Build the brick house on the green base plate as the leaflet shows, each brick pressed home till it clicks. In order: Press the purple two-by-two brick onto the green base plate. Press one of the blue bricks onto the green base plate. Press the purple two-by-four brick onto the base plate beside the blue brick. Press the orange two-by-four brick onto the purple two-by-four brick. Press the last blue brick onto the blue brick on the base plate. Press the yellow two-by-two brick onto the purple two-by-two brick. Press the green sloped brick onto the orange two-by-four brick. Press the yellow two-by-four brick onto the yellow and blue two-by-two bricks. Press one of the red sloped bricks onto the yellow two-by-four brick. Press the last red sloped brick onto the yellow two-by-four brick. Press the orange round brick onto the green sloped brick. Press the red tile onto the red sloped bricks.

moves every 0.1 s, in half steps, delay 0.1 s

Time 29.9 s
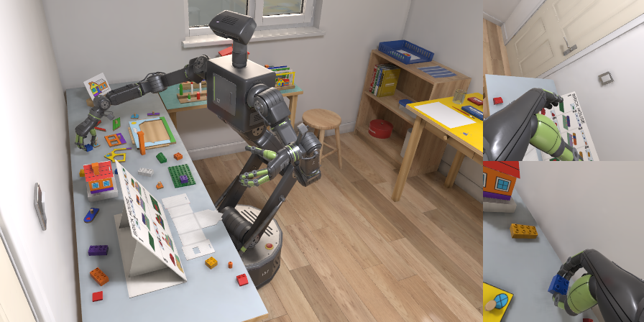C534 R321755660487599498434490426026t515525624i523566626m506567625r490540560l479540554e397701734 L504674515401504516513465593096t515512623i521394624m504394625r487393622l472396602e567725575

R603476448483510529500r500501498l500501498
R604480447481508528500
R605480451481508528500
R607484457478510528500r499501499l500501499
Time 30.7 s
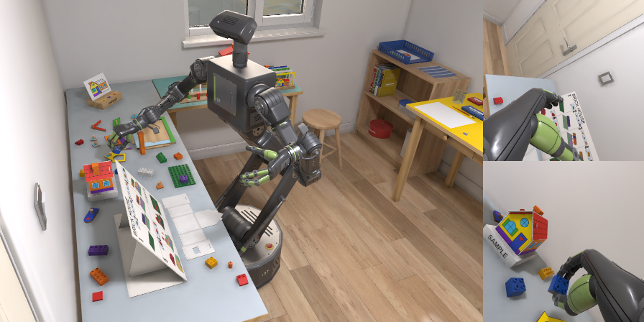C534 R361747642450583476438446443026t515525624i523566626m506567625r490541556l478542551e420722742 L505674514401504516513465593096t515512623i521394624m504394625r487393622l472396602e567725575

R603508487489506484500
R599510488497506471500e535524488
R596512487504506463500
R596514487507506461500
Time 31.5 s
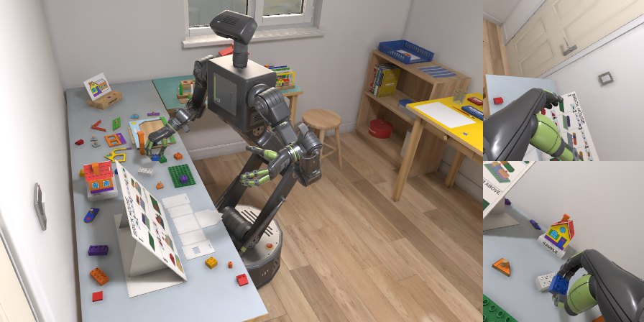C534 R409751635483596478415474454026t515525624i523566626m506567625r490543556l478542551e446741726 L505674514401504515513465593096t515512623i521394624m504394625r487393622l472396602e567725575

R595512465518514477500
R583514465521514481500
R563522468521512485500
R544532476518508490500
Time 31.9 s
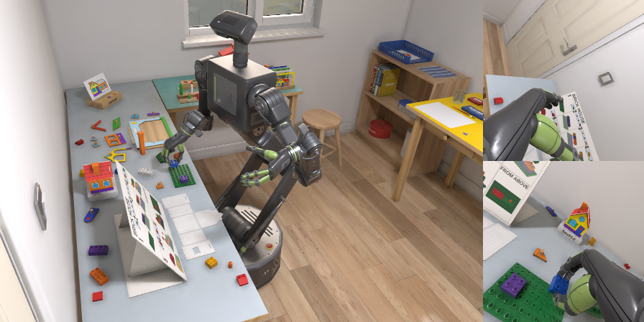C534 R428754628496599490409492460026t515525624i523566626m506567625r490543556l478542551e456746710 L505674514401504515513465593096t515512623i521394624m504394625r487393622l472396602e567725575

R525532487511506495500
R511524495506502498500
R500512500
R498504501
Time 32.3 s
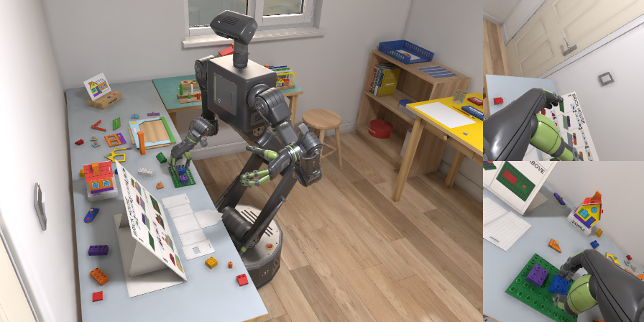C534 R435760625500600500407500464026t515525624i523566626m506567625r490543556l478542551e461747702 L505674514401504516513465593096t515512623i521394624m504394625r487393622l472396602e567725575

hold
hold
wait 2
R496500501
hold
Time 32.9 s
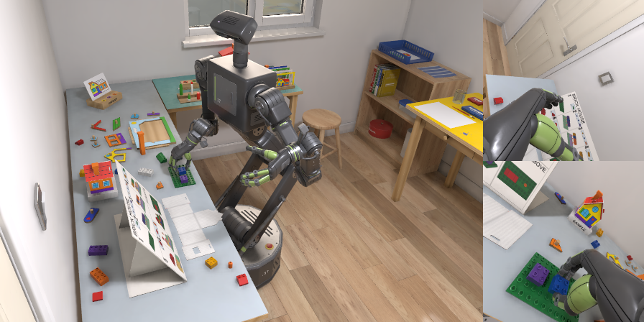C534 R435761625500600500407500464026t515525624i523566626m506567625r490543556l478542551e461747703 L505674514401504516513465593096t515512623i521394624m504394625r487393622l472396602e567725575

hold
hold
R499500498499502498500
R499502496
R500504493499502498500
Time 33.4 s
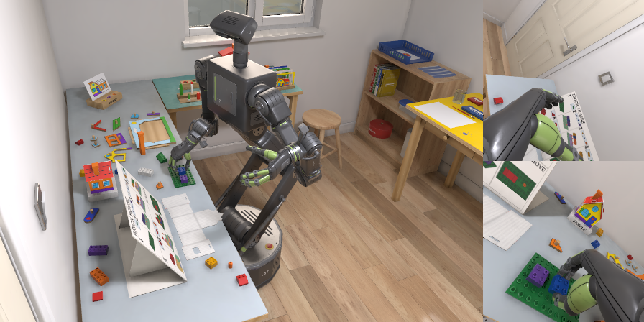C534 R434761625500600500407500464026t515525624i523566626m506567625r490543556l478542551e461747702 L505674514401504516513465593096t515512623i521394624m504394625r487393622l472396602e567725575

R500502493497502499500t501519495i499488496
R501500494497504499500
R501502494
R501502494498502501500
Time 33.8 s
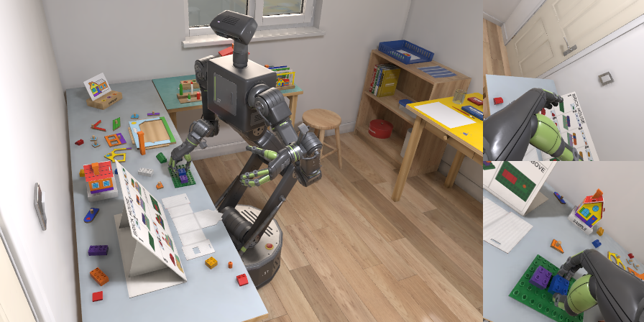C534 R435762623501600498406500466026t514525624i524565625m506567625r490543556l478542551e462747701 L505674514401504516513465593096t515512623i521394624m504394625r487393622l472396602e567725575

R501502494497502499500
R501502494497502499500
R499502496
R499504498
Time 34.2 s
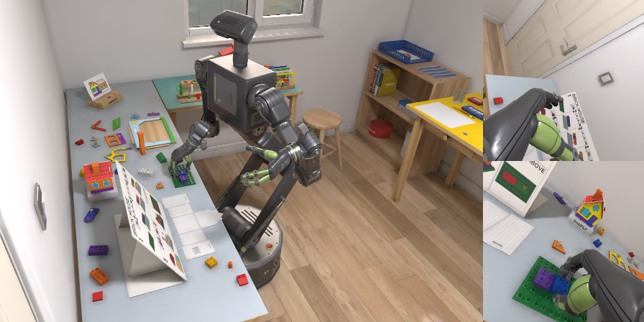C534 R435762622500600497405499467026t514525624i524565625m506567625r490543556l478542551e463747701 L505674514401504516513465593096t515512623i521394624m504394625r487393622l472396602e567725575

R498504501
R498504501
R498504501
R498506501
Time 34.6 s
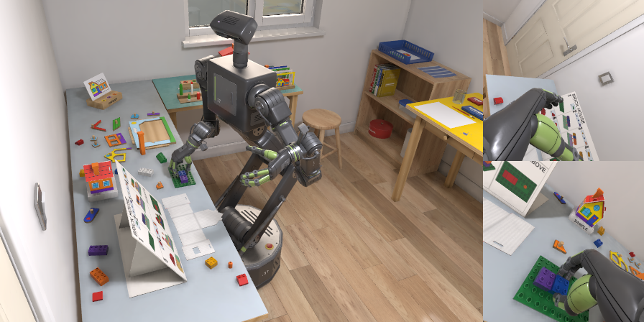C534 R435763621500600497405499468026t514525624i524565625m506567625r490543556l478542551e463747701 L505674514401504516513465593096t515512623i521394624m504394625r487393622l472396602e567725575

R498506501
R498506501
hold
hold
R498508501t504529490i498484495m500487495e492500503
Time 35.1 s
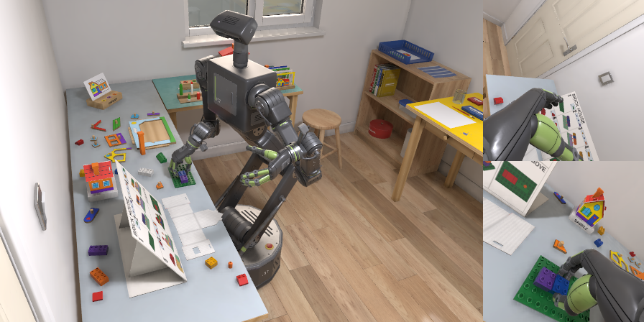C534 R435764621500600496405499468026t514525624i524565625m506566625r490543556l478542551e463747701 L505674515401504516513465593096t515512623i521394624m504394625r487393622l472396602e567725575

R498512501t505535487i497481494m500485494
R498516501t505536486i497481493m500485494
R498518501
R498518501
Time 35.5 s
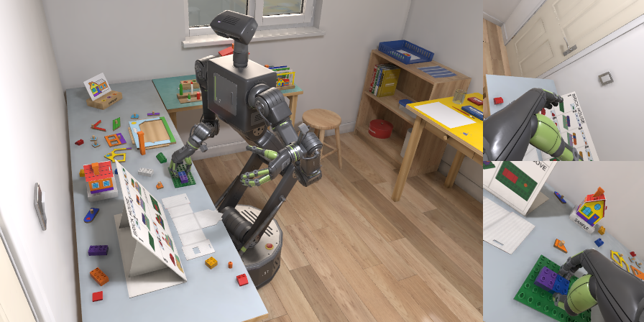C534 R435764621500600496405499468025t515525624i523565625m507566624r490543556l478542551e462747702 L505674515401504516513465593096t515512623i521394624m504394625r487393622l472396602e567725575

R498522501
hold
hold
R498516501t503528491i498486496m499488496
R498510501t501510498i500495499m500496499
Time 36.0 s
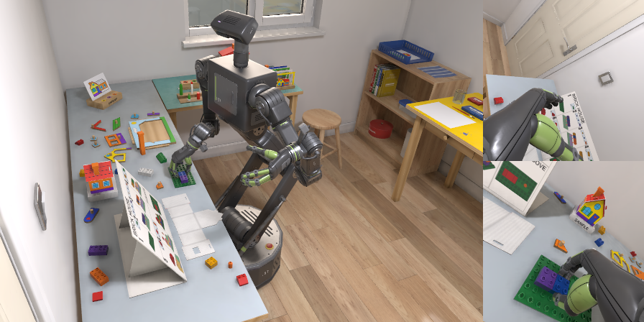C534 R435765621500600496405499468025t514525624i523565625m507566624r490543556l478542551e462747702 L505674515401504516513465593096t515512623i521394624m504394625r487393622l472396602e567725575

R498506501t500499500i500501500m500501500
R497498502t500497500i500503500m500503500
R491480501496496498500t500496500i500505500m500505500
R481462501491492497500t500487500i500516500m500516501r500498504l501498502
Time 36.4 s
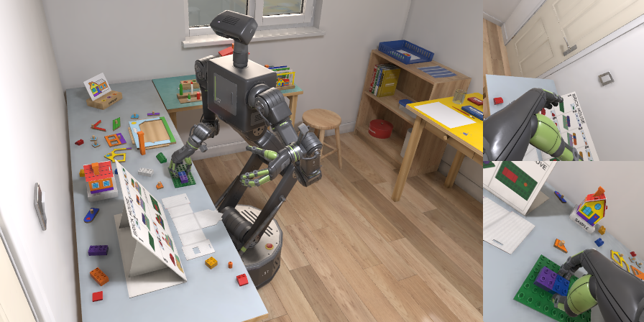C534 R435764621501600497406499467031t514522624i523568625m507568624r490543556l478542551e462747702 L505674514401504516513465593096t515512623i521394624m504394625r487393622l472396602e567725575

R466462500482484495500t501490500i500513500m500512501r500499504l501497503
R453472499475478493500t501494500r500498507l500498505e440494544
R443480498471476493500e427490560
R442488497472474495500r500500503l500500502
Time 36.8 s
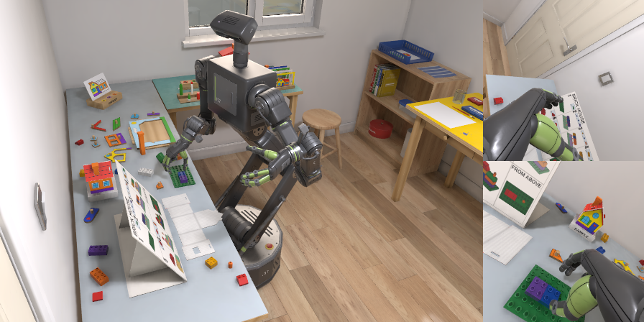C534 R427757621506598483411497455054t515512624i523581626m507581625r490540562l478539555e451746710 L505674514401504516513465593096t515512623i521394624m504394625r487393622l472396602e567725575

R445492494471474496500t500501500r500500502l501500502
R444492490470476499500r500500502
R442490487470476499500r500500502l500500502
R439488482471474501500
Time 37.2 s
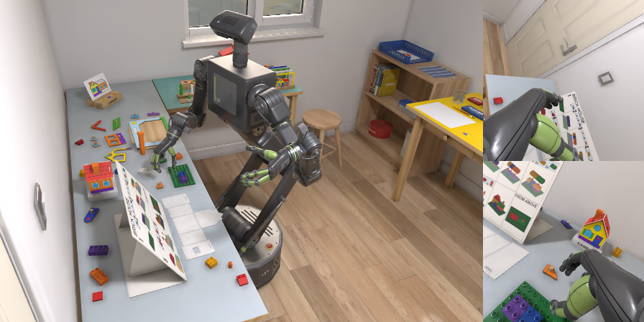C534 R417755619512593466419489442054t515512624i523581625m507581625r490540565l479539558e442742720 L505674515401504516513465593096t515512623i521394624m504394625r487393622l472396602e567725575

R437482476472474502500l500500501
R434474468473474504500
R433464459473474507500
R432456452474472508500
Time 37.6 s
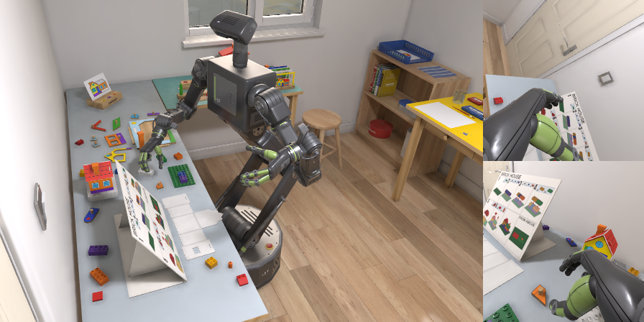C534 R403750612519584450434474430054t515512624i523581625m507581625r490541566l478539559e423733725 L505674514401504516513465593096t515512623i521394624m504394625r487393622l472396602e567725575

R436450447475472510500
R439442440476472512500
R443436440479472515500
R448434439480474516500
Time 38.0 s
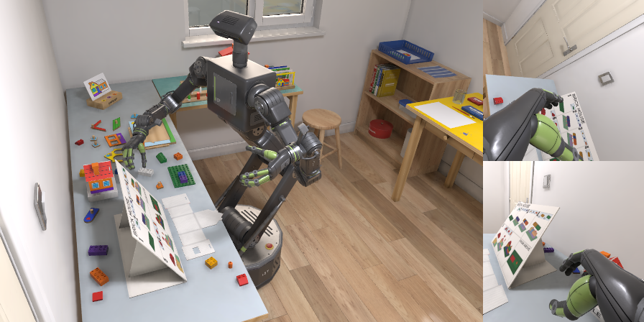C534 R391741601524577441450458424054t515512624i523581625m507581625r490541566l478539559e408725721 L505674514401504515513465593096t515512623i521394624m504394625r487393622l472396602e567725575

R455440446483478514500
R465448454485482510500
R477460467489486508500
R488472479493490507500
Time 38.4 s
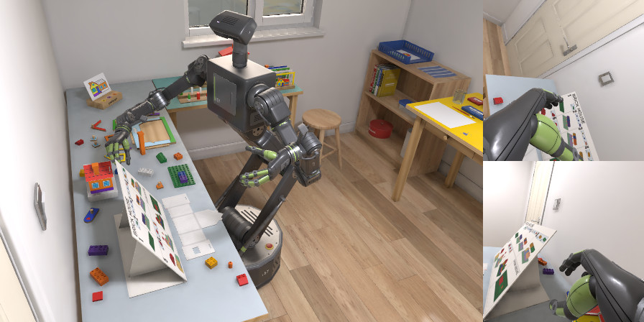C534 R380728589526572436467444424054t515512624i523581625m507581625r490541566l478539559e398717709 L505674514401504515513464593096t515512623i521394624m504394625r487393622l472396602e567725575

R494484492496494505500
hold
hold
R501500502
